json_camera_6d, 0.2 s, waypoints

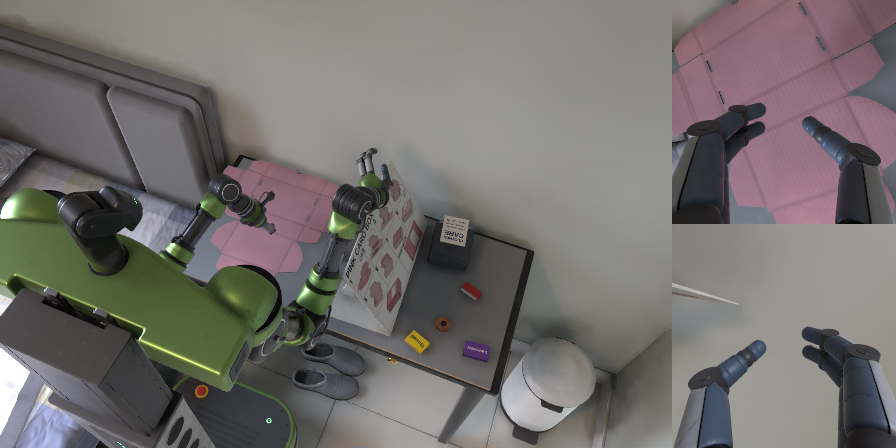R 111 -167 1608, 12 -71 69, -65 -59 -49, 39, tips 0 -29 145, 12 28 147, -12 28 147. L -217 -17 1857, 21 12 97, 61 76 -22, 40, tips 0 29 145, 12 -28 146, -12 -28 146. Base. Camera 1633, 1 -55 -84
{"right": {"position": [0.111, -0.167, 1.608], "rotation": [-0.753, 0.389, 0.530, -0.647, -0.586, -0.488], "gripper": 0.039, "thumb": [0.000, -0.029, 0.145], "index": [0.012, 0.028, 0.147], "middle": [-0.012, 0.028, 0.147]}, "left": {"position": [-0.217, -0.017, 1.857], "rotation": [0.767, -0.636, -0.085, 0.608, 0.763, -0.221], "gripper": 0.040, "thumb": [0.000, 0.029, 0.145], "index": [0.012, -0.028, 0.146], "middle": [-0.012, -0.028, 0.146]}, "base": [0.000, 0.000, 0.000]}

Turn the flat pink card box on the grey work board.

{"right": {"position": [0.058, -0.206, 1.652], "rotation": [-0.738, 0.456, 0.497, -0.674, -0.511, -0.533], "gripper": 0.040, "thumb": [0.000, -0.029, 0.145], "index": [0.012, 0.028, 0.147], "middle": [-0.012, 0.028, 0.147]}, "left": {"position": [-0.259, -0.044, 1.862], "rotation": [0.749, -0.650, -0.126, 0.634, 0.759, -0.149], "gripper": 0.040, "thumb": [0.000, 0.029, 0.145], "index": [0.012, -0.028, 0.147], "middle": [-0.012, -0.028, 0.146]}, "base": [0.000, 0.000, 0.000]}
